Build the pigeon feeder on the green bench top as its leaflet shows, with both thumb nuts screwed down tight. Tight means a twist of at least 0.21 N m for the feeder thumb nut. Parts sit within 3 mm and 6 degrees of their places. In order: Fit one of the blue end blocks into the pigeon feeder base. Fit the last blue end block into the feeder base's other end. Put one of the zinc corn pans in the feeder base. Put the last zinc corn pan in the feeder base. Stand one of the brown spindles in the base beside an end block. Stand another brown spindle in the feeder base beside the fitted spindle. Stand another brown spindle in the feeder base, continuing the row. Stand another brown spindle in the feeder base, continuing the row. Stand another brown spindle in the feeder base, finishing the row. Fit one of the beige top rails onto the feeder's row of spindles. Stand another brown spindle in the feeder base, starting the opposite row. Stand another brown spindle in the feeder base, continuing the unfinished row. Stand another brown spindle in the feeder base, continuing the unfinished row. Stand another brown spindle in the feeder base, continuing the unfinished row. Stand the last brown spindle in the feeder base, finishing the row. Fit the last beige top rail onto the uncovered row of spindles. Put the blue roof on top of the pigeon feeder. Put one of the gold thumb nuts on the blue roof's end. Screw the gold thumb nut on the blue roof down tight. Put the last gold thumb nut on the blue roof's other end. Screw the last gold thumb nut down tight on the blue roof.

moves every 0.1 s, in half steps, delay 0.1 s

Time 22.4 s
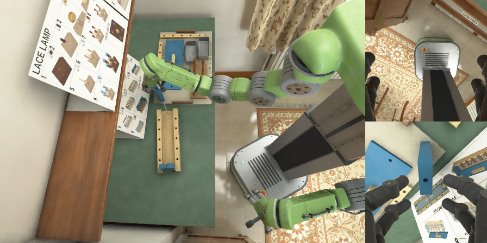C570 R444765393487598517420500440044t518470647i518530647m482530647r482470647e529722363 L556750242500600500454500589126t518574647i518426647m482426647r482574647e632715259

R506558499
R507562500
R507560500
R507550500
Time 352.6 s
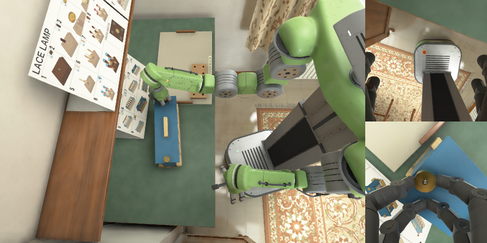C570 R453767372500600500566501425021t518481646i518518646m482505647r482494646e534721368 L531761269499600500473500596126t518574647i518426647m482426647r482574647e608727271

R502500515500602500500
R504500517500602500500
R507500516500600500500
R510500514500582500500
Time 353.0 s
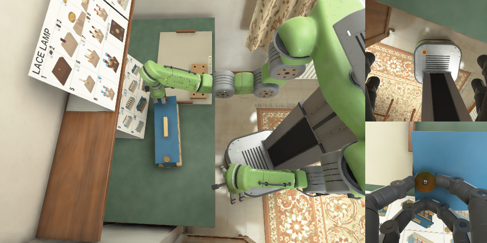C570 R452767375499600500499500400021t518481646i518518646m482505647r482494646e531724370 L531760269499600500473500596126t518574647i518426647m482426647r482574647e608727271

R511500509500558500500t501511496i500484494m500482491r500518491
R510500506500532500500t500504498i500494498m500494497r500506497
Rt500499500i500501500m500501500r500499500
Rt500498500m500501500r500499500
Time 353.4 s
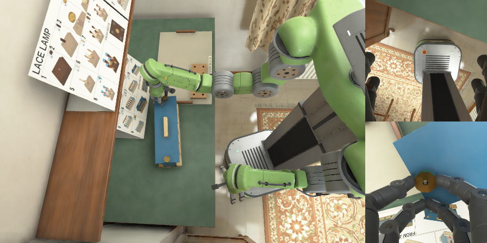C570 R452767377500600500464500407022t518480646i518519646m482505647r482494647e531726371 L531760270499600500473500596126t518574647i518426647m482426647r482574647e608727271

Rt500498500i500501500m500502500r500499500
Rt500497500i500501500m500502500r500498500
Rt500494501i500505500m500507500r500493500
Rt500492501i500510500m500517500r500485500
Rt500495501i500508500m500523499r500484500
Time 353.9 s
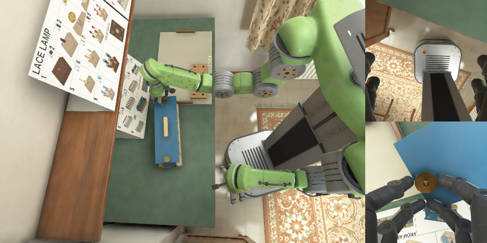C570 R452767377500600500464500407030t518476646i518522647m482508647r482490647e531727371 L531760269499600500473500596126t518574647i518426647m482426647r482574647e608727271

Rt501499500i500504500m500522499
R508498498500496500500t501502500m500512499
R507496497500480500500t500503500m500501500
R506494494500456500500t500502500i500499500m500495501
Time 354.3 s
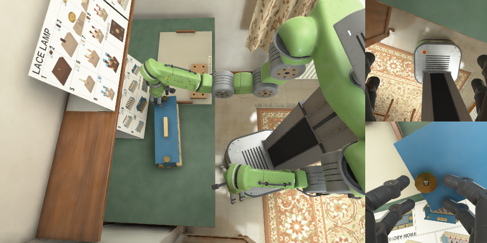C570 R452767376500600500466500406040t519473647i518529646m482532646r482475647e531726370 L531761270499600500473500596126t518574647i518426647m482426647r482574647e608727271

R506494490500426500500i500498500
R508498484500402500500i500497500
R510500483500390500500i500498500
R512500484502388501500
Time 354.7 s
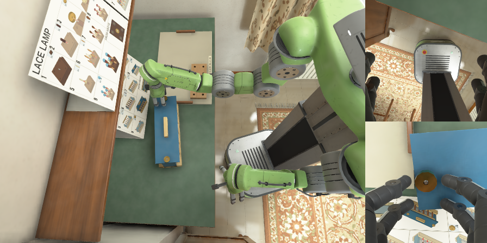C570 R452766374500600500511500401037t518474647i518527646m482527647r482474647e531724370 L531760270499600500473500596126t518574647i518426647m482426647r482574647e608727271

R517500484502388501500
R517500487500388500500
R520502491500388500500
R523502493500388500500
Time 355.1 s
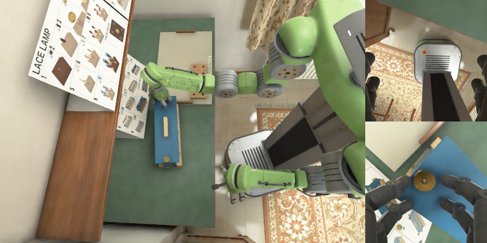C570 R454766371499600500584500447036t518474647i518526646m482526647r482474647e535721368 L531760269499600500473500596126t518574647i518426647m482426647r482574647e608727271

R525502497500388500500
R523500500500392500500
R520504503502412501500
R515508502502438501500
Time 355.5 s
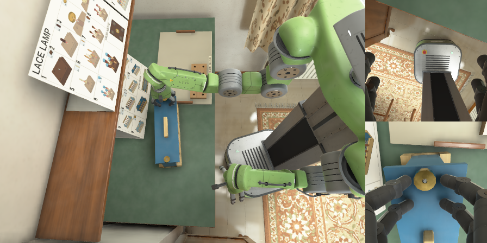C570 R458766370499600500598501521036t518474647i518526646m482526647r482474647e539718368 L531760269499600500473500596126t518574647i518426647m482426647r482574647e608727271

R512508500500466500500
hold
hold
hold
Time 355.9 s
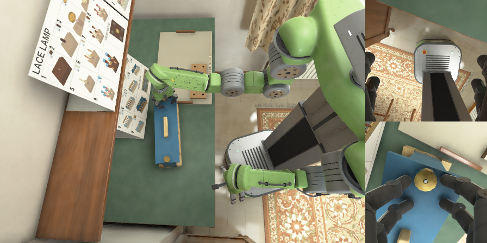C570 R458767370499600500591501541036t518474647i518526646m482526647r482474647e540718368 L531761269499600500473500596126t518574647i518426647m482426647r482574647e608727271

R508502502501496498500
R508502502501492498500t500503500i500498500m500497500r500504500
Rt500505500i500495500m500495500r500506500
Rt500505500m500494500
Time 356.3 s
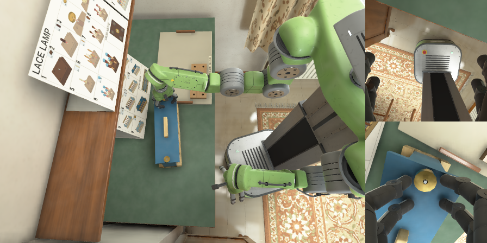C570 R458767371500600500590500544034t518476647i518525646m482525647r482476647e539717368 L531761269499600500473500596126t518574647i518426647m482426647r482574647e608727271

Rt500505500i500495500m500494500r500506500
Rt500505500i500495500m500494500r500506500
Rt500501500m500494500r500506500
Ri500501500m500494500r500506500
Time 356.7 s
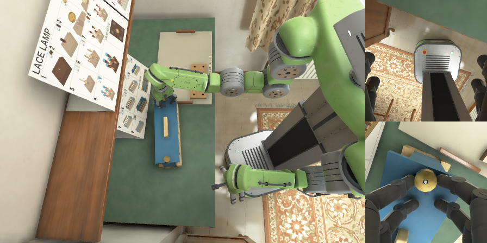C570 R458767371500600500590500544024t518480647i518520647m482518647r482483647e539717368 L531761269499600500473500596126t518574647i518426647m482426647r482574647e608727271

Rm500494500r500506500
Rm500494500r500506500
Rm500494500r500506500
Rm500494500r500506500
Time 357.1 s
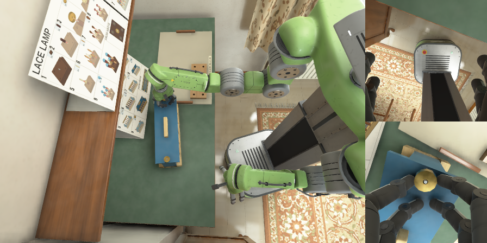C570 R458767371500600500590500544026t518479647i518521647m482511647r482489647e539717368 L531761269499600500473500596126t518574647i518426647m482426647r482574647e608727271

Rm500494500r500506500
Rt500511497i500487496m500488494r500513494
Rt500520492i500473489m500476485r500524485
R506502501500502500500t500527486i500464481m500467475r500533475
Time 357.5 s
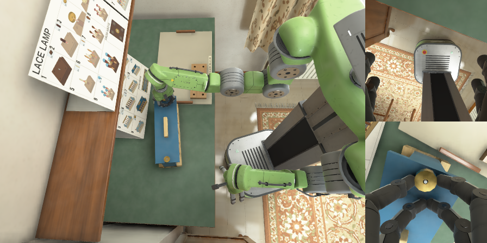C570 R458767371500600500590500544021t518481647i518519646m482506646r482495646e539717368 L531761269499600500473500596126t518574647i518426647m482426647r482574647e608727271

R504502500500512500500t500526487i500466482m500468477r500532477
R503502499500528500500t500527487i500465482m500468478r500532478e464488497 Le463504499
R501502498502548501500i500465481
R498500499501562503500t500526487
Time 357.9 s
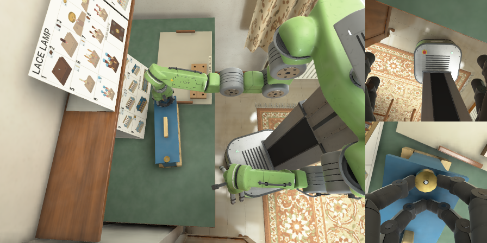C570 R458767370500600500596500527020t518482646i518518646m482505645r482495645e539716368 L531760269499600500473500596126t518574647i518426647m482426647r482574647e608727271

R497500501499568502500
R496500502500570500500
R498500503500572500500
R498500503500572500500
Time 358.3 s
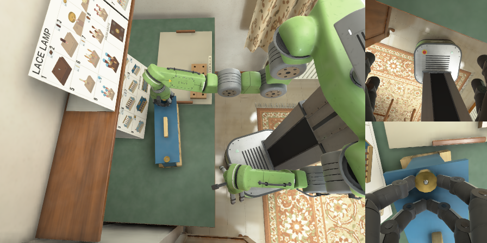C570 R456767370500600500599500485020t518482646i518518646m482505645r482495645e537718368 L531761269499600500473500596126t518574647i518426647m482426647r482574647e608727271

R499500506500572500500
R499500506500570500500
R500500507499572502500
R502500508499570502500
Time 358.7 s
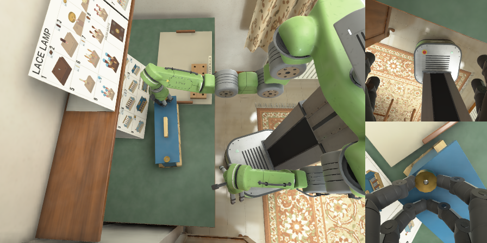C570 R454767371500600500580500439020t518482646i518518646m482505645r482495645e534720368 L531761269499600500473500596126t518574647i518426647m482426647r482574647e608727271

R503500507500556500500
R504500505500540500500
R508500502500522500500
hold
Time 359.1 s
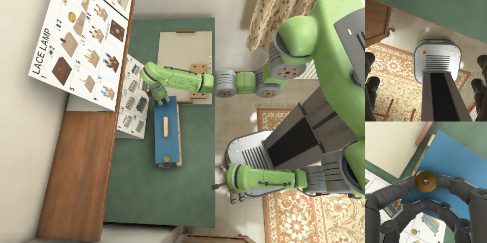C570 R453767373500600500553500415020t518482646i518518646m482505645r482495645e533722369 L531761270499600500473500596126t518574647i518426647m482426647r482574647e608727271

hold
R507500504500530500500
R505500508500560500500
R505500510500574500500
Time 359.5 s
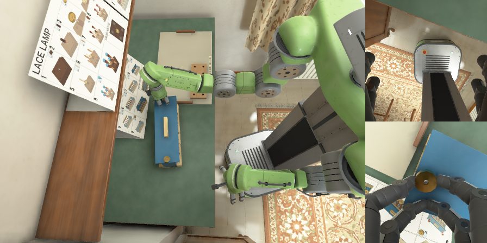C570 R452767373500600500540500408020t518482646i518518646m482505645r482495645e532723369 L531761270499600500473500596126t518574647i518426647m482426647r482574647e608727271

R507500511500572500500
R508500510500560500500
R509498505500546500500
R508498502500526500500
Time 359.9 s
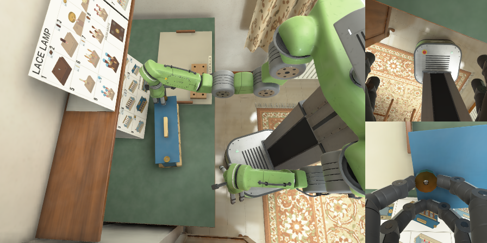C570 R452767375500600500492500400020t518482646i518518646m482505645r482495645e531725370 L531761270499600500473500596126t518574647i518426647m482426647r482574647e608727271

R509500501
hold
hold
R510498504500530500500
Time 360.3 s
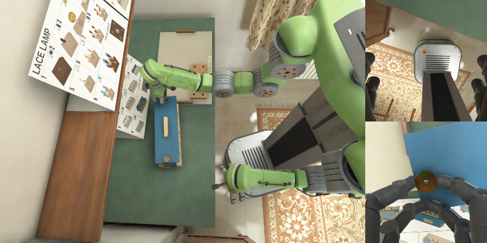C570 R452767376500600500488500401020t518482646i518518646m482505645r482495645e531725370 L531760270499600500473500596126t518574647i518426647m482426647r482574647e608727271

R512498507500558500500
R513498510500574500500
R514498508500574500500i499465481
R513498506500562500500i499465481
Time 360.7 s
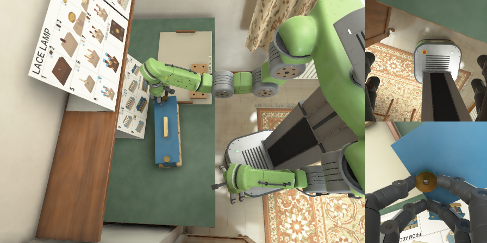C570 R453767378499600500446500416020t517482646i518518646m482505645r482495645e531727371 L531760270499600500473500596126t518574647i518426647m482426647r482574647e608727271

R512498503500544500500i499465481
R511498502500524500500i498465481
Ri498465481
Ri498465481
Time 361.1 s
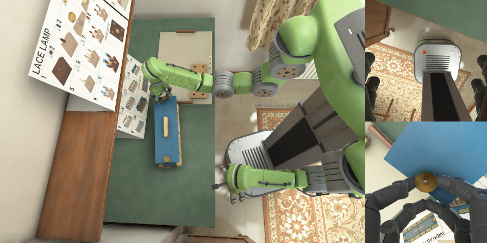C570 R453767378499600500430500429020t517482646i518519646m482505645r482495645e531728371 L531760270499600500473500596126t518574647i518426647m482426647r482574647e608727271

Ri498465481
Ri498465481
Ri498465481
Ri498465481
Ri497465481
Ri497465481
Rt502526488i497465481
Ri497465481
Ri497465481
R507498500500512500500i497465481
R511498502500526500500t502526487i497465481
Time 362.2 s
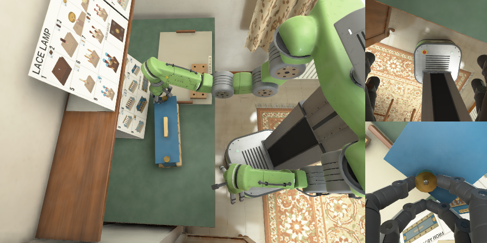C570 R453767378499600500430500429020t517482646i518518646m482505645r482495645e531728371 L531760270499600500473500596126t518574647i518426647m482426647r482574647e608727271

R512498503500536500500i497465481
R511498502500534500500i496465481
R511496502500526500500i496465481
Ri496465481
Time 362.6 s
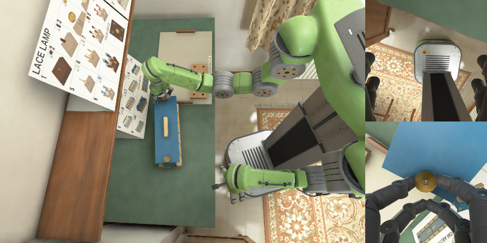C570 R454767379500600500417500445020t518482646i518518646m482505645r482495645e531729371 L531760270499600500473500596126t518574647i518426647m482426647r482574647e608727271

R508498498i496465481
Ri496465481
Ri496465481
R508498498500512500500i496465481
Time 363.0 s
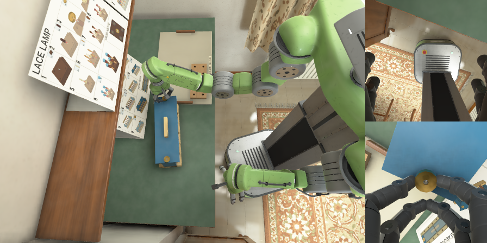C570 R454767379500600501415500447020t518482646i518518646m482505645r482495645e532730371 L531760270499600500473500596126t518574647i518426647m482426647r482574647e608727271

R512498500500528500500i496465481
R513498501500536500500i496465481
R512498500500536500500i496465481
R512498500500528500500i496465481
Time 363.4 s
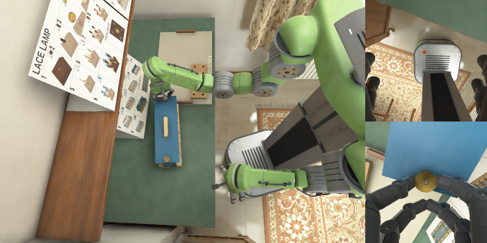C570 R455767379500600501406500465021t518482646i518518646m482505645r482495645e532730372 L531760270499600500473500596126t518574647i518426647m482426647r482574647e608727271

Ri496465481
Ri496465481
Ri496464481
Ri496464481
R508496498t501514495i497481493m500482491r500518491
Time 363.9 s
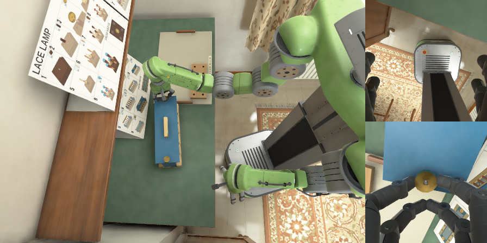C570 R455767379500600501405500470021t517482646i518519646m482505645r482495645e532731372 L531760270499600500473500596126t518574647i518426647m482426647r482574647e608727271

Rt499500500i500499500m500499500r500501500
Rt500499500i500501500m500501500r500499500
Rt500499500i500501500m500501500r500499500
Rt501499499i500502499m500501499r500499499
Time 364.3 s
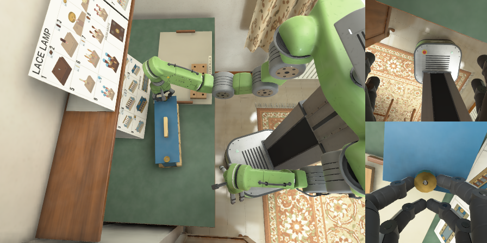C570 R455767379500600501404500471026t517479647i518521646m482507646r482493646e532731372 L531761270499600500473500596126t518574647i518426647m482426647r482574647e608727271

Rt501498499i500502499m500502499r500498499
Rt501492499i500509500m500513500r500487500
Rt501490500m500517501r500482501
Rt501494500i500505501m500515501
Rt500501500i500500501
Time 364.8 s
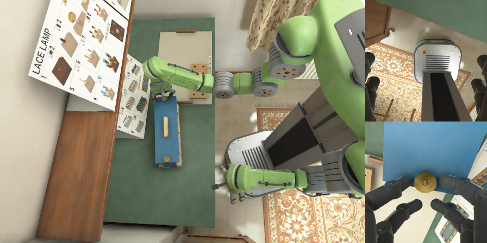C570 R455767379500600501404500471042t518470646i518528646m482520646r482480646e532731372 L531761269499600500473500596126t518574647i518426647m482426647r482574647e608727271

Rt500504500i500498500m500504500
hold
Rr500499500
Ri500499500
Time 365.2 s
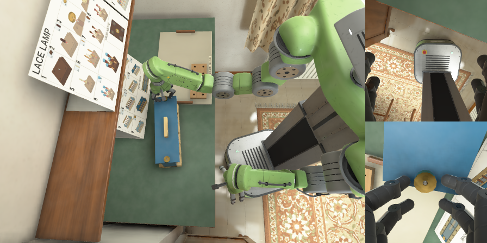C570 R455767379500600501404500471037t518474646i518526646m482526647r482474647e532731372 L531760269499600500473500596126t518574647i518426647m482426647r482574647e608727271

hold
R509488501
R509470501
R508450514500504500500t500494500i500506500m500507500r500494500
R509436536500508500500t500489500i500512500m500512500r500488500
R510432565498514499500t500484500i500517500m500517500r500483500
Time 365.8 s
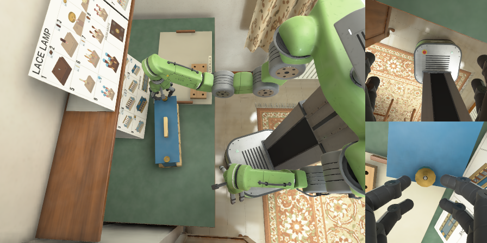C570 R455762380500600501404500472038t518472646i518527646m482527647r482473647e532727372 L531761269499600500473500596126t518574647i518426647m482426647r482574647e608727271

R511438589498520499500t500483500i500518500m500518500r500482500
R511454589498522499500t500482500i500519500m500519500r500481500
R510470572500518500500t500482500i500518500m500519500r500481499
R509482543t500485501i500518500m500518500r500481500
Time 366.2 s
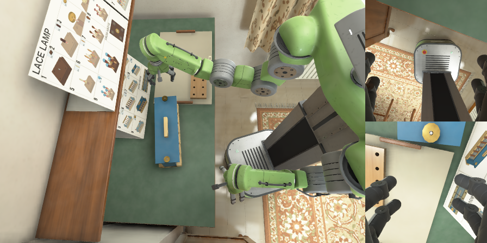C570 R456749398500600500401500485086t518449647i518550647m482550647r482450647e530713381 L531760270499600500473500596126t518574647i518426647m482426647r482574647e608727271

R509492515500504500500t500482500i500518500m500518500r500482500
Rt500487500i500515499m500515499r500485499
Rt500492500
Rt500496500i500504500r500497500
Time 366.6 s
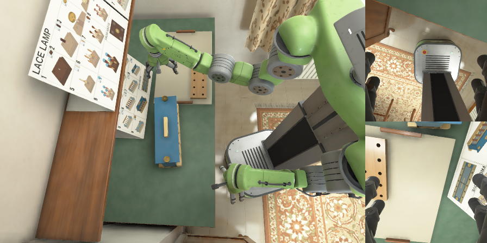C570 R456748402500600501401500488125t518430647i518570647m482571647r482429647e529712382 L531761270499600500473500596126t518574647i518426647m482426647r482574647e608727271

hold
hold
R508500495
hold
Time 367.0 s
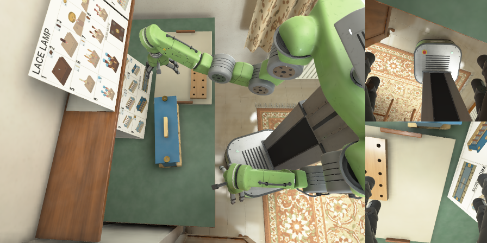C570 R456748402500600501401500488126t518426647i518575647m482574646r482426647e529713382 L531760270499600500473500596126t518574647i518426647m482426647r482574647e608727271

hold
hold
R509498496499502502500
hold
hold
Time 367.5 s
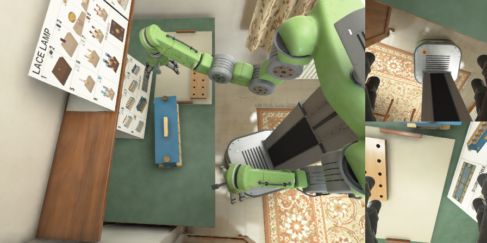C570 R456748402500600501401500489126t518426647i518574647m482574646r482426647e530713382 L531760270499600500473500596126t518574647i518426647m482426647r482574647e608727271

hold
R508498495
hold
hold
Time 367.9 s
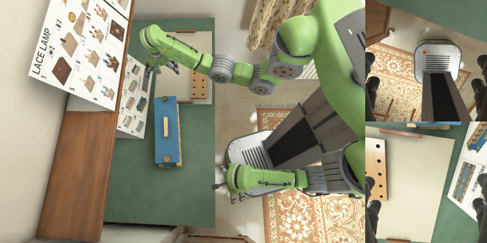C570 R456747402500600501401500489126t518426647i518574647m482574646r482426647e530713382 L531760270499600500473500596126t518574647i518426647m482426647r482574647e608727271

hold
hold
hold
hold
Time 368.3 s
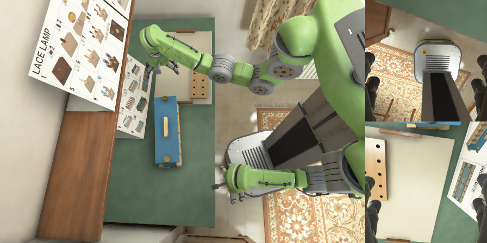C570 R456747402500600501401500489126t518426647i518574647m482574646r482426647e530713382 L531760270499600500473500596126t518574647i518426647m482426647r482574647e608727271

done
